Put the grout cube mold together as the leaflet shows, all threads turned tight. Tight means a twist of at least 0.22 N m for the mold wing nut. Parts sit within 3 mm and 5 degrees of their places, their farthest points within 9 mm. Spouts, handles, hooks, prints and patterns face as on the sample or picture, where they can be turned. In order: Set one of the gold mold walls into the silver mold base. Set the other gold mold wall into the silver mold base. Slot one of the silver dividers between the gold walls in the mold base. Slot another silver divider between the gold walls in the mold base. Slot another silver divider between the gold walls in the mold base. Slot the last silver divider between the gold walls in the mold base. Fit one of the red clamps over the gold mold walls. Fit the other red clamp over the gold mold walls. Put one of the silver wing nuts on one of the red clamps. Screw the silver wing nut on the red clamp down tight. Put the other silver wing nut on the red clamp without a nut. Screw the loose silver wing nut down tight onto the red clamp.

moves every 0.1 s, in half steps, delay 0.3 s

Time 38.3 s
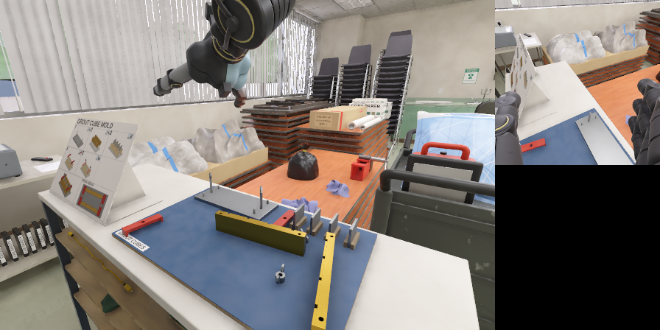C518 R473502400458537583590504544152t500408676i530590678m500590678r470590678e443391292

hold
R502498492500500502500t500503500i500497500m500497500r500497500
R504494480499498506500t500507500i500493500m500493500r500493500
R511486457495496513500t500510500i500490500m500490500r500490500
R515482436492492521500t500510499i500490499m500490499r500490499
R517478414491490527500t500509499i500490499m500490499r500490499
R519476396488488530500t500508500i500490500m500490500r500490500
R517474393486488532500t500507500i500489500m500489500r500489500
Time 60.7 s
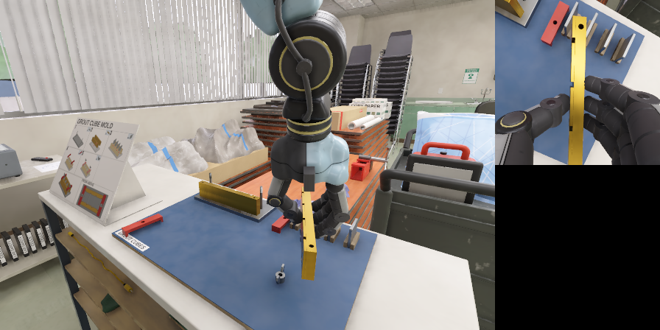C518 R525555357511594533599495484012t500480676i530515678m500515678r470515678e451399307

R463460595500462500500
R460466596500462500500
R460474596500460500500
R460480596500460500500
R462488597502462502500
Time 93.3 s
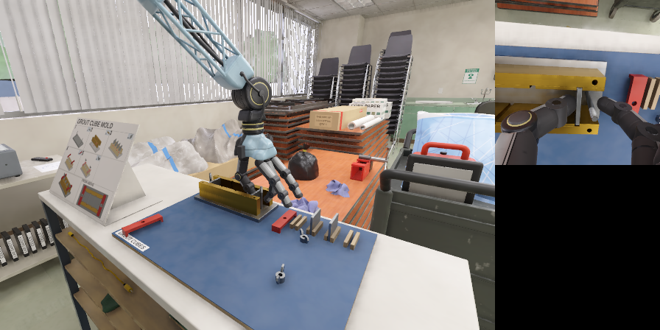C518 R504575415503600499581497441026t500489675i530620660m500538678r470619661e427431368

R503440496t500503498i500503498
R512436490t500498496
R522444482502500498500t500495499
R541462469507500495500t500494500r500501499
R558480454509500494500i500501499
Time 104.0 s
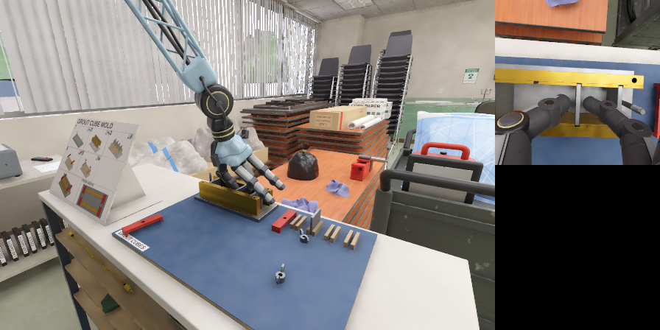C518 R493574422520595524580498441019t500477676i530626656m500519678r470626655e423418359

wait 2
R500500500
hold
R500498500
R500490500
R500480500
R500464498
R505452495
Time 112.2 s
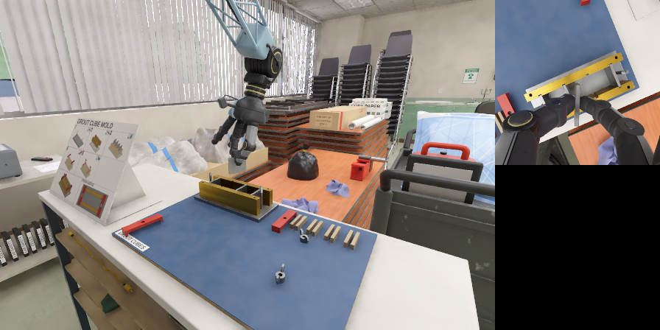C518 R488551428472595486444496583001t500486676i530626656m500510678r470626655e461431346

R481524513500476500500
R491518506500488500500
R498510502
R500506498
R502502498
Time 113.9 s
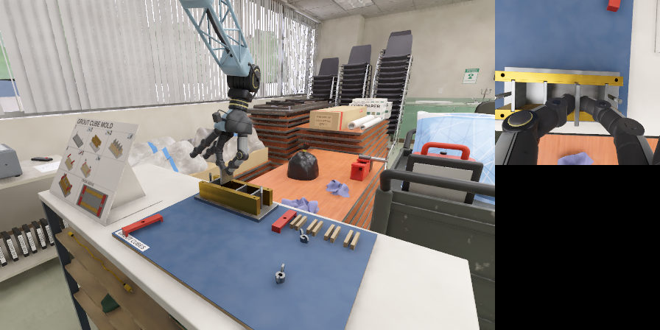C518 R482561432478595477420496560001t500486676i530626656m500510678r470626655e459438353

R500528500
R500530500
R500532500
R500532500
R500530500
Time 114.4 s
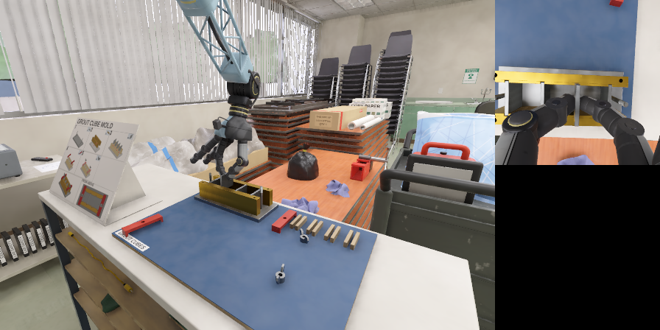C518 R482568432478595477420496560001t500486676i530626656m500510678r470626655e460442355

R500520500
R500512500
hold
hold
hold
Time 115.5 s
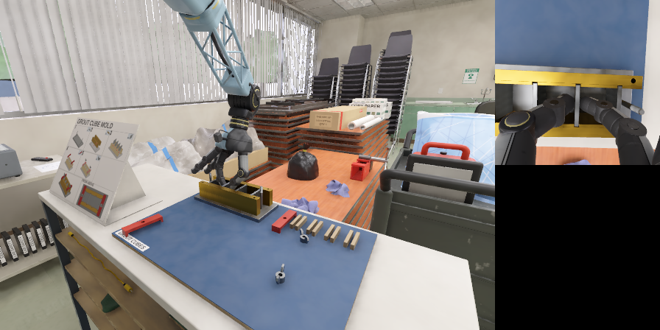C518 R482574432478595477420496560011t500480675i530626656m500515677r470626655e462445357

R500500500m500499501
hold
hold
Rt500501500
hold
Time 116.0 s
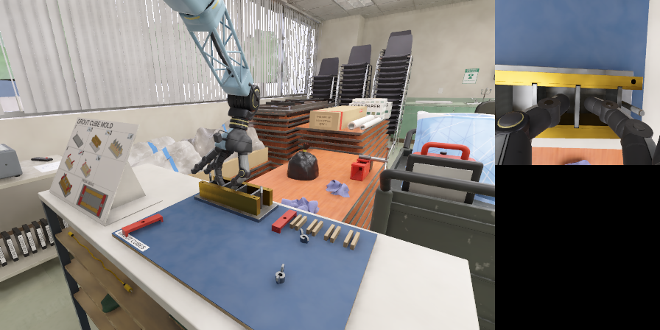C518 R482574432478595477420496560018t500478676i530626656m500519678r470626655e462445357

hold
R500486500
R500472500
R500452498
R500442498
R500444500
R500460500
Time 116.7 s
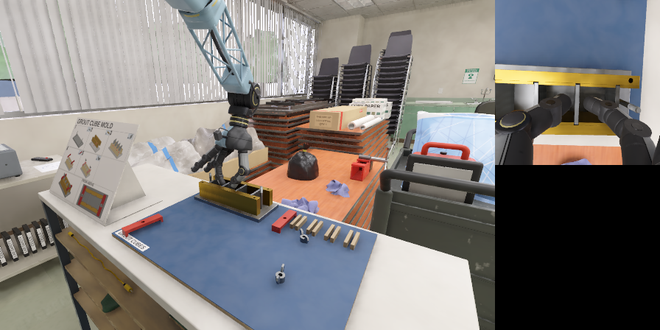C518 R482571432478595477420496560016t500479676i530626656m500519678r470626655e461442355

R500480500
hold
hold
hold
Rt500497502m500504502
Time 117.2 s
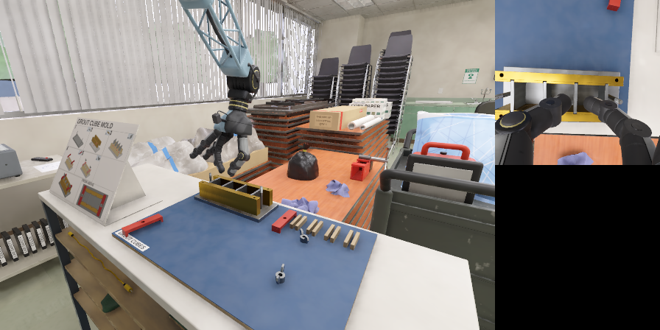C518 R482561432478595477420496560016t500479676i530626656m500519678r470626655e459438353

Rt500479507m500521506r500499501
Rt500458507i500499500m500543506
Rt500440501i500499501m500561500
Rt500446495m500550495r500499501
Rt500465493i500502498m500532493
Rt500481494i500501499
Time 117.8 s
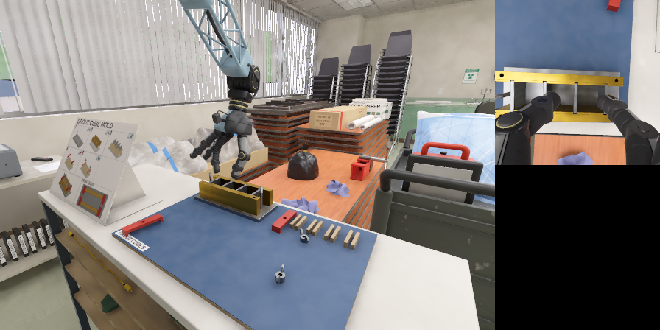C518 R482561432478595477420496560090t500445684i530623658m500558685r470626656e459438353

Rt500490496m500506498
Ri500502498
R505498497500504500500t500501499i500501499m500497500
R510496490498510502500t500506500m500493500
R522494482498522502500t500510500m500490500
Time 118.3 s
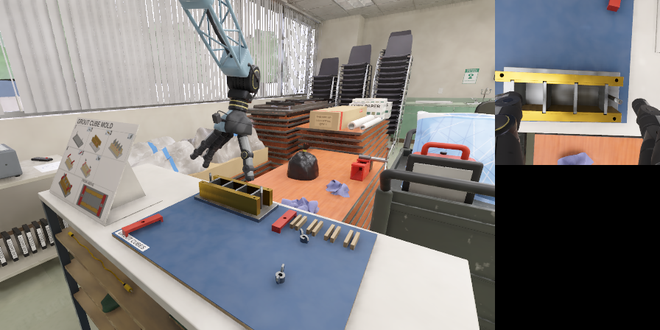C518 R482561432478595477420496560152t500408676i530623658m500590678r470625657e459438353

R532494472495534503500t500510499i500502498m500490499
R544494462495546505500t500509499m500490499
R554496454495554507500t500508499m500490499
R561500449494560509500t500507500m500495500e536498462
R562506447496562511500t500507500m500495500
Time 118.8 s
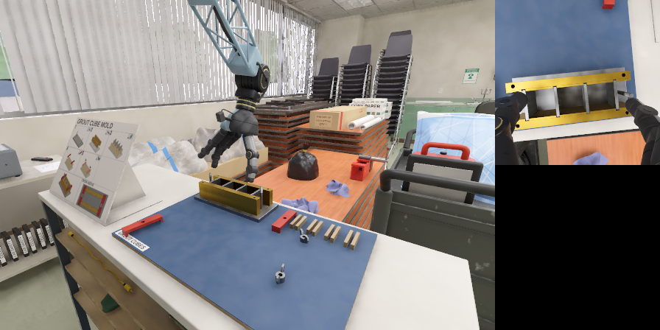C518 R488560426471594480436497577133t500420676i530622659m500576678r470625657e463437349

R559512449496562509500t500507500m500496500
R559516449498562510500t500500501i500502498m500489501r500498502
R559520449500562510500t500496499i500503497m500498500r500499500
R560524445500562510500t500499499r500499500
R560528445502560511500t500504499m500503500r500501499
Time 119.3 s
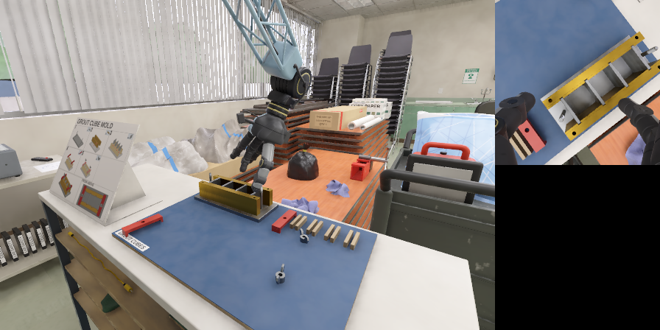C518 R503561414457590496486497599114t500429676i530622660m500567678r470625657e473437338

R558532446502560511500t500509501i500502498m500488501r500498502
R553536449502558511500t500504500i500505496m500501500r500501500
R547536456502552509500m500502500
R535532466503540505500i500504496
R525524476504528503500i500501499
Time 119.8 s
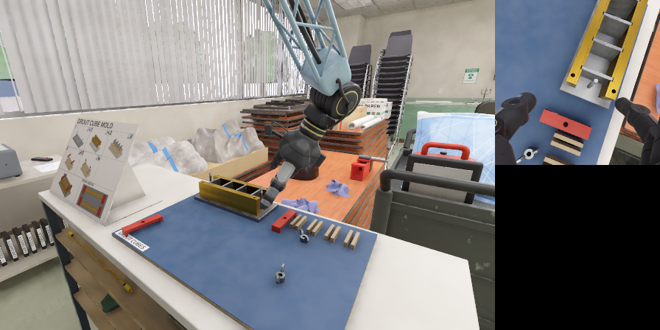C518 R518569401453586521539498592105t500432676i530621660m500560679r470623658e483438324

R513514486502516502500
hold
R500500498
R500500500
hold
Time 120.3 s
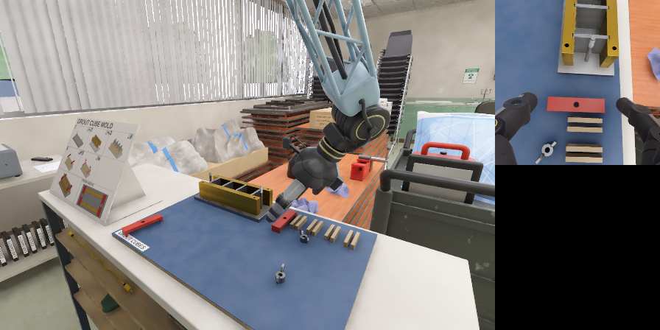C518 R524574396457584533559499580111t500432676i530625657m500566678r470625657e487439317

R500502500
R500506500
R500514500
R500526500
R500532500
R500536500
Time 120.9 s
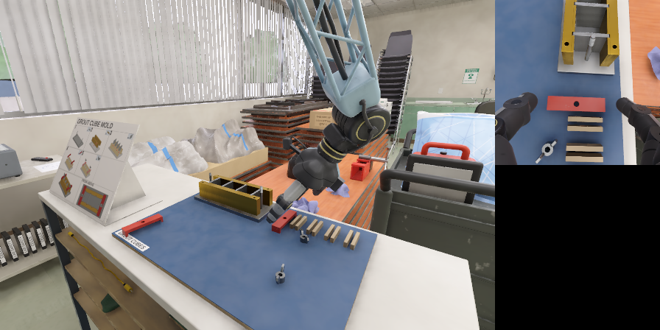C518 R524575396457584533559499581111t500432676i530625657m500566678r470625657e488440317

R500532500
R500522500
R500510500
hold
hold
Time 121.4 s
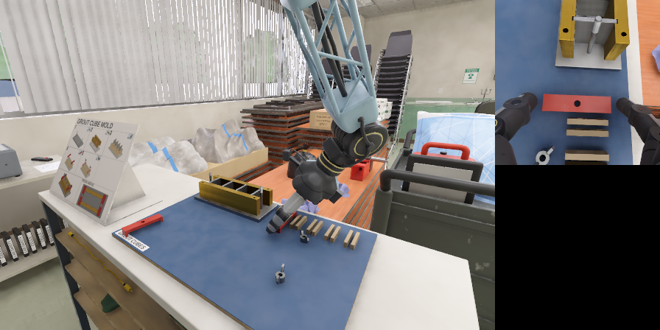C518 R524583396456584533559499581111t500432676i530625657m500566678r470625657e490445318

Rt500503500m500499500
Rt500506500m500496500
R500500500502500500500
Rm500496500
R500502500m500496500
Rm500496500
Rt500503500m500496500
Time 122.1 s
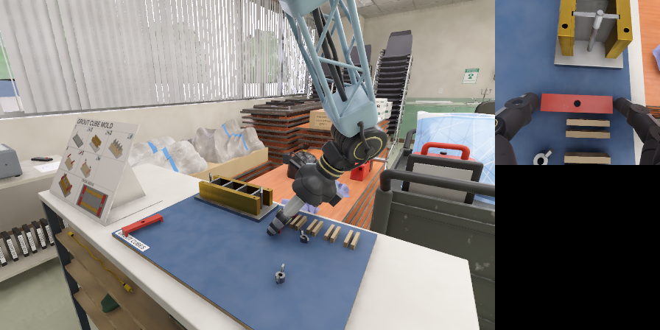C518 R524584396456584533559499581104t500435676i530625657m500563678r470625657e491446318

Rt500504500m500496500
Rt500505500m500496500
Rm500501500
Rt500501501m500499500
Rt500510501i500497503m500485500r500498502
Rt500520500i500493506m500469497r500495505
Rt500528498i500493506m500460493r500491508
Rt500528498i500492506r500491507
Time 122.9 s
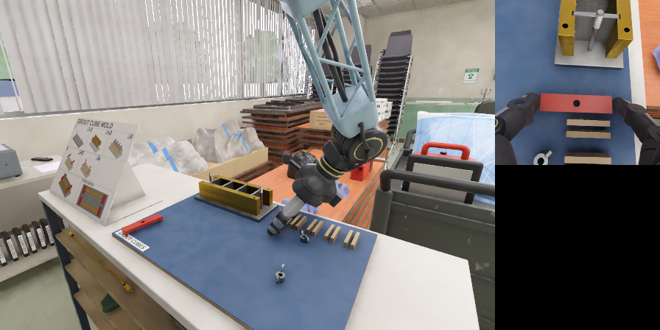C518 R524584396456584533559499581098t500437676i530625657m500558678r470625657e491446318

Rt500530497i500492506m500461492r500492506
R500498500t500530497i500492506r500492506
R500490500i500492505r500492505
R498480502i500492505r500492505
R493460507i500492505
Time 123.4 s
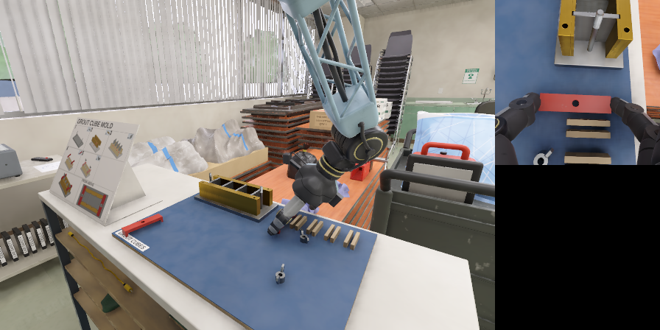C518 R524584396456584533559499581093t500438676i530614666m500555678r470614666e491446318

R487442514i500492505r500494503
R476424526e461448511
R464420538r500494503e456446516
R455426550r500494503
R451442553500500500500
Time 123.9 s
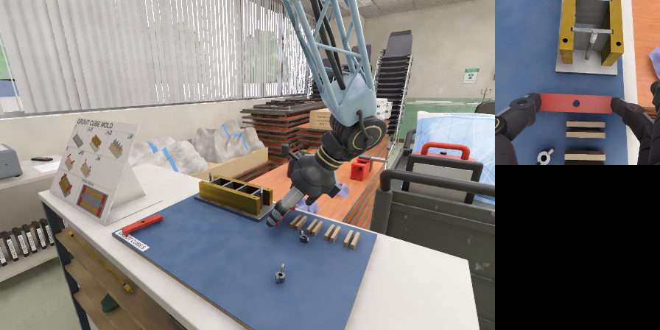C518 R522575398457584534559498581093t500439676i530602673m500555678r470603672e486438318

R456466548
R462484539500500500500r500497501
R479500524
R489508512
R497510504
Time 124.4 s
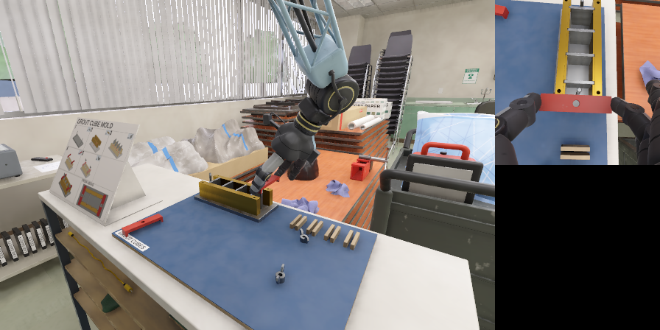C518 R511561410457584534560498580093t500439676i530600675m500556678r470597676e477429323

R498506502
hold
hold
hold
R502500498
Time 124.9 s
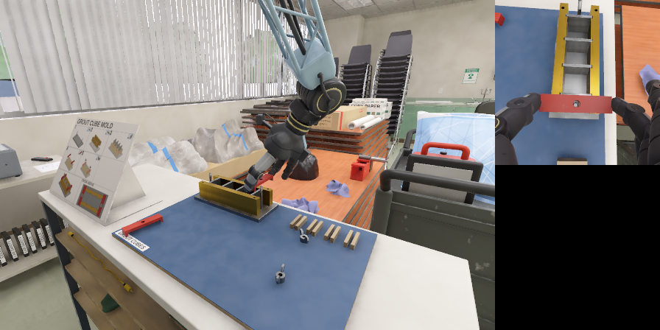C518 R509562412457584534559498580093t500439676i530600675m500556678r470594676e477430324

R502502498
R502506498500502498500
R502508498
R500508498
R500512498
R500514498
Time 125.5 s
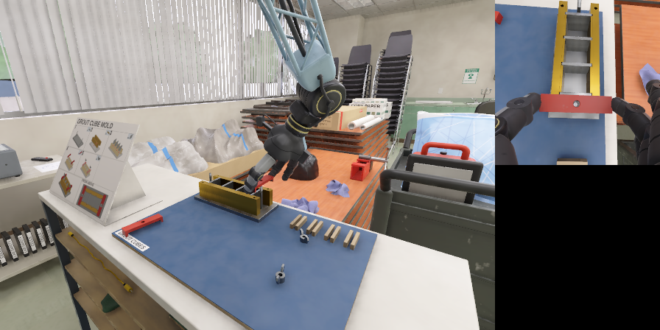C518 R509564412458584534560498580093t500439676i530600675m500556678r470594676e477430324

R500518500
R500520500
R498524500
R500518500
R500510500
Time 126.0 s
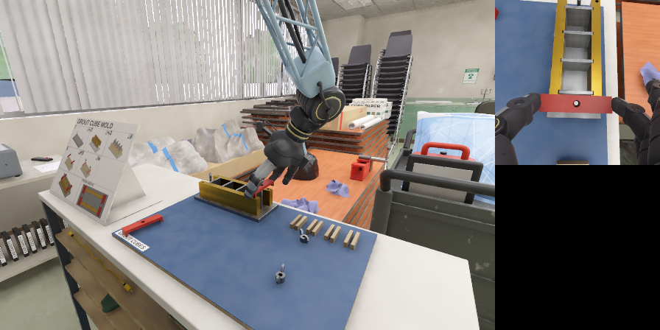C518 R509568412458584534560498580093t500439676i530600675m500556678r470594676e479433325

R500504500
hold
hold
hold
Rt500514500m500479498
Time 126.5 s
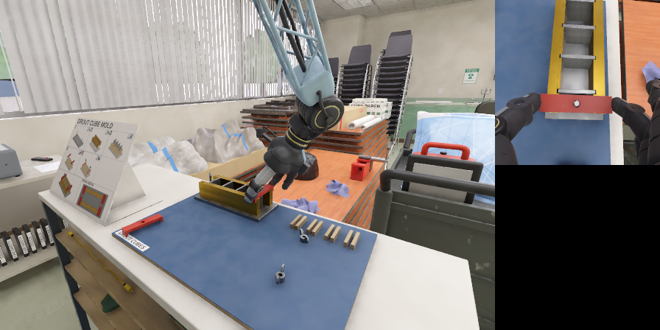C518 R509571412458584534560498580093t500439676i530600675m500556678r470594676e480434325

Rt500499500m500499500
Rm500501500
hold
Rt500500501m500500501
Rt500499500m500501500
Rt500498500m500502500
R500498500t500498500
R500492500
R498480500t500496500i500509494m500503500r500511494
R491470496502502500500t500495500i500514491m500506500r500519489
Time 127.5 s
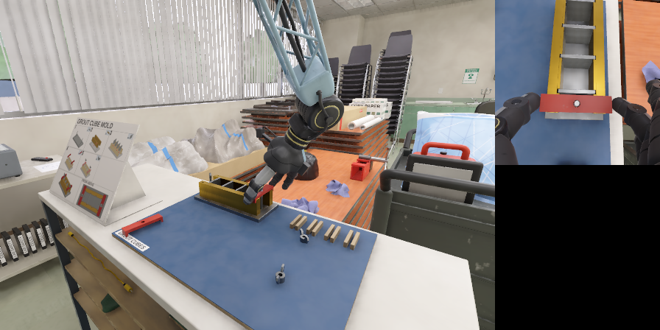C518 R509571412458584534560498580100t500436676i530600675m500560678r470594676e480434325

R475460493t500495500i500515490m500506500r500520488
R453462489500502500500i500516489r500518488
R431466486498502500500t500499500i500512491r500513491
R410478482500504502500i500508493r500508493
R398490478500504502500i500504496r500504496
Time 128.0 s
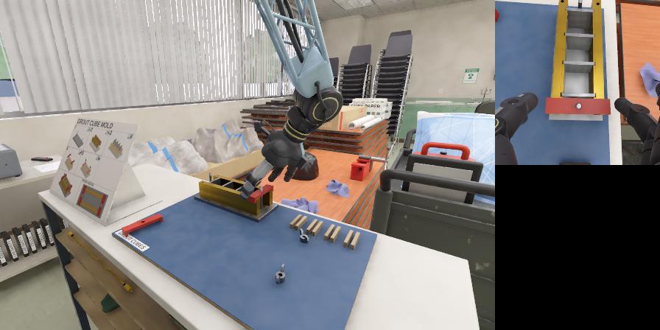C518 R506564411458584536561497579111t500431676i530613666m500565678r470613666e476427322

R391500474500504502500t500502500r500501499
R389506476500504500500t500501500i500505496r500505496
R389510476500506500500i500505496r500505496
R391514474e469470492
R391518476500504502500
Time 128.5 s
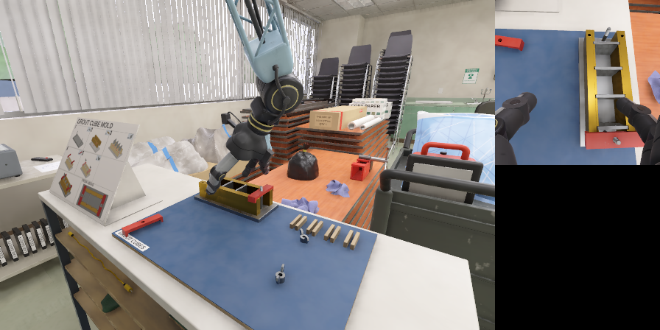C518 R481561406460584537564497577112t500431676i530620661m500566678r470620661e466414317

R390522478500504502500
R391526476498506502500
R393532475498506502500
R400534478500504502500
R414534481r500502498
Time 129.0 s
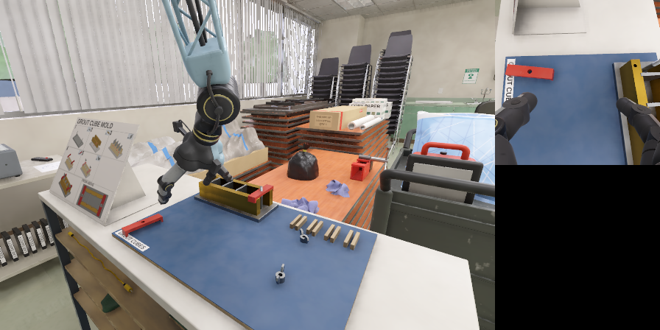C518 R453565400461584539568497573112t500431676i530624657m500566678r470623658e461408315

R436526485500502500500
R455520491500502500500
R474512495
hold
R498500500
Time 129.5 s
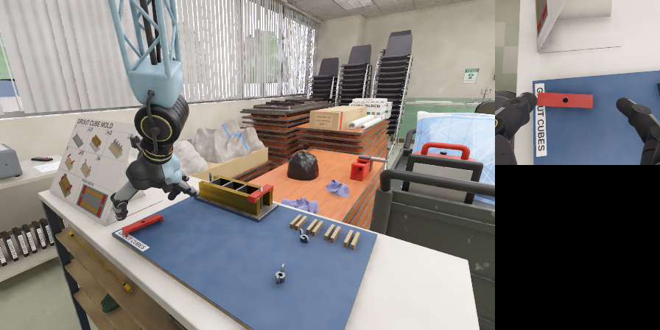C518 R431573395463584539570498571112t500431676i530625657m500566678r470623659e467413313

hold
hold
R500504498500500502500
R499510494
R502520492
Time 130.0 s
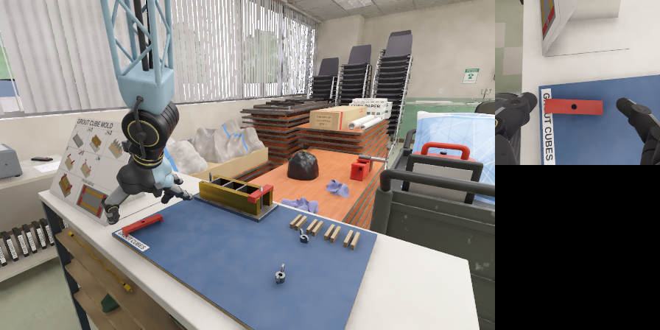C518 R429574394463584539570498571112t500431676i530625657m500566678r470623659e469414313

R502528492
R501534496
R500536498500500502500
R500528500
R500516500
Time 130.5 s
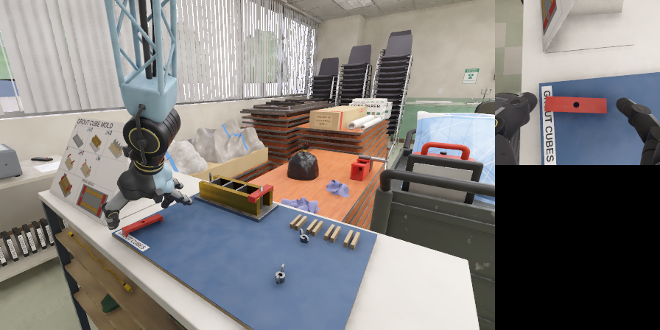C518 R429579393462584539570499571112t500431676i530625657m500566678r470623659e475420312

hold
R500502498
hold
hold
Rt500502500m500499500r500502498
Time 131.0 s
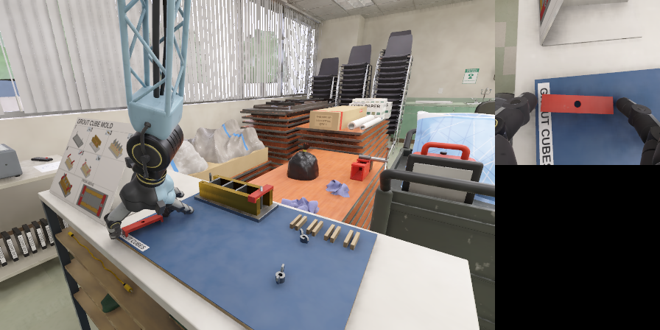C518 R429584393461583539570500571112t500431676i530625657m500566678r470623659e479425313

Rt500505500m500496500
hold
R500500500t500504500m500496500
Rm500496500
Rt500502500m500496500
Rt500502500m500495500
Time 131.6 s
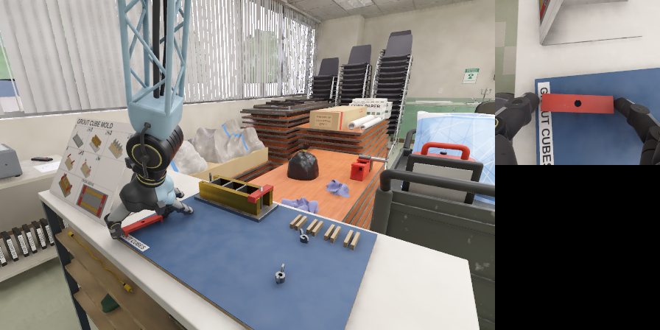C518 R429584393461583539570500571103t500436676i530625657m500562678r470622659e479425313

Rt500503500m500495500
Rt500504500m500495500
Rt500504500m500501500
Rt500508500i500498501m500487499r500501499
Rt500517500i500495504m500471497r500498502
Rt500525498i500493506m500458493r500494505
Ri500492506m500461494r500492506
R500498500t500529497i500492506m500459492r500491506
R500490500i500492506r500493505
R500480502i500492505r500495504
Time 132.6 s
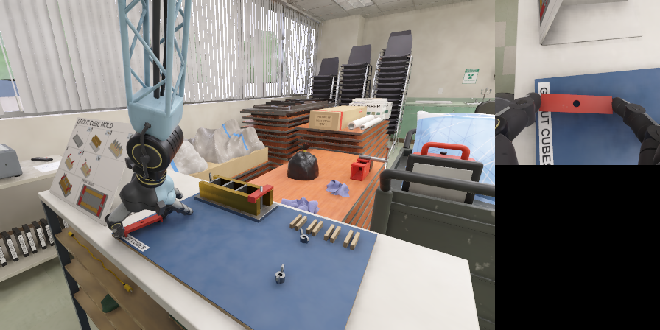C518 R429584393461583539570500571093t500439676i530619661m500556678r470618663e479425313

R508466512i500492505
R520456524500498500500t500528498i500492505r500501499e432442525
R533444541500496500500i500492505e415438536
R544440558500496500500i500492505
R553442570500494500500i500494503r500496502
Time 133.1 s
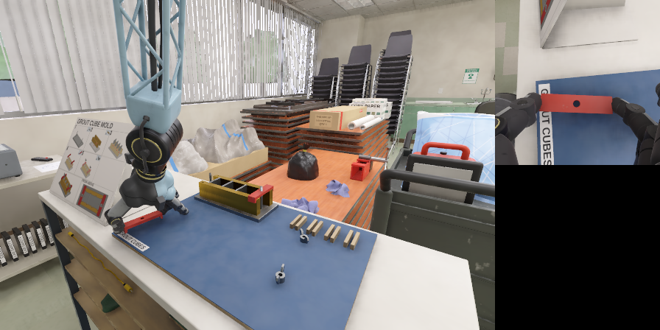C518 R430579394461583539570499571093t500439676i530607670m500556678r470608670e471418314

R560450575500494500500
R564458580500494498500r500495503
R565464582500494498500i500497501r500495503
R567470585500492500500
R567476585500492500500
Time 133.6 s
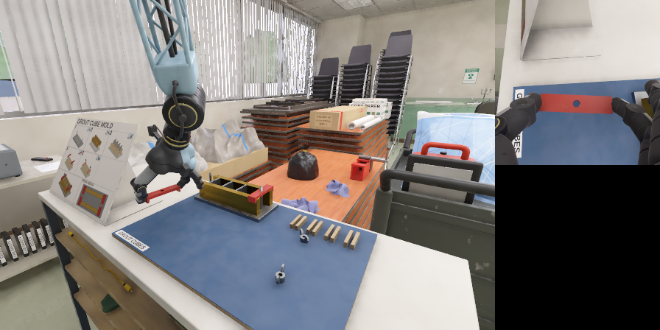C518 R443565410459583537567500574093t500439676i530597675m500556678r470605672e456410324

R567484585500494498500
R562492580502496498500
R552500565502496498500
R539508549
R523510529
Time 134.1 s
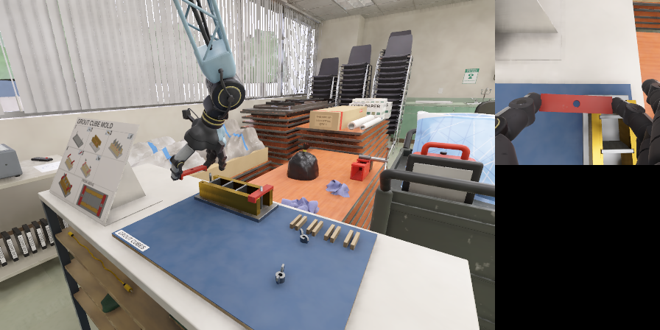C518 R460559432457584534562500579093t500439676i530595676m500556678r470601674e457419336

R512512513500500500500e503516515
R505508505e498508510
R500506502502500498500
hold
R500500498
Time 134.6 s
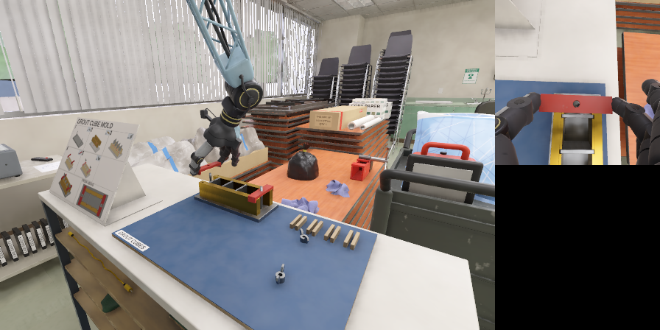C518 R467561441456584533560500580093t500439676i530595676m500556678r470601674e459425342

hold
hold
R500500500
R500504500500500502500
R502508500
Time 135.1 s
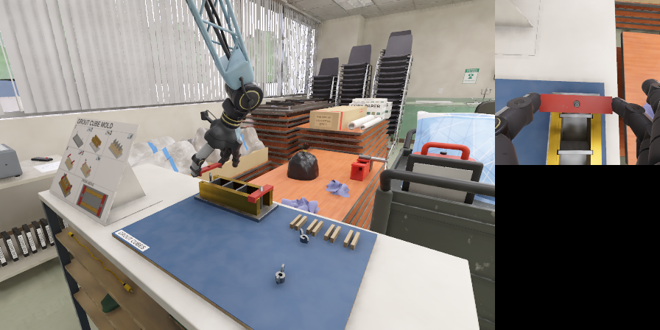C518 R467562442457584534560498580093t500439676i530595676m500556678r470601674e459425341

R502512500502500502500
R502510500
R502512498
R502514500
R500518500
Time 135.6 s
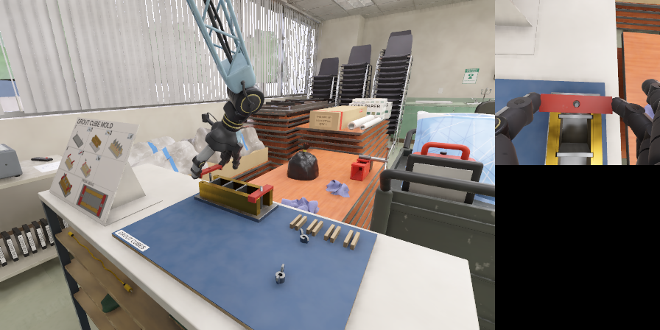C518 R467565442456583535560499580093t500439676i530595676m500556678r470601674e461427342

R500520500
R500522498
R500518498
R502512500
hold
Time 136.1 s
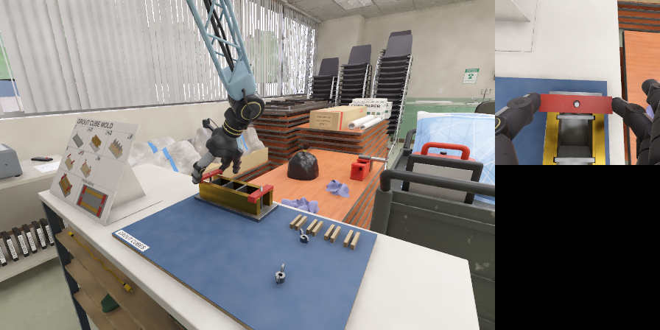C518 R467569442456583535560499580093t500439676i530595676m500556678r470601674e463430343

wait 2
Rt500514500m500479499
Rt500499500m500499500
Rm500501500
hold
Rt500500501m500501500
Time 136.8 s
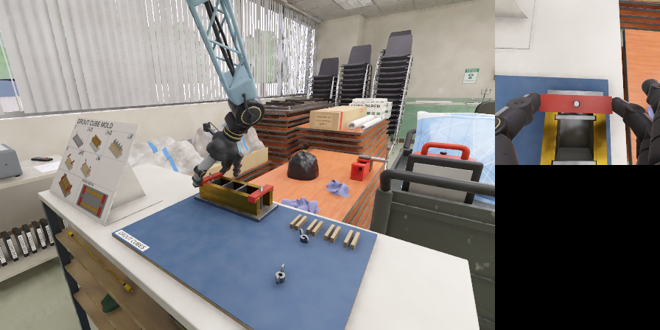C518 R468571442456583535560499580095t500438676i530595676m500556678r470601674e464431343

Rt500499500
Rt500498500m500502500
Rt500498500
R500492498
R500482498500498500500t500496500i500511494m500503500r500509495
R503468495500494500500t500494500i500519489m500506500r500514491
R513456488498486498500i500520488m500506500r500517488
R525448474497474495500i500518488
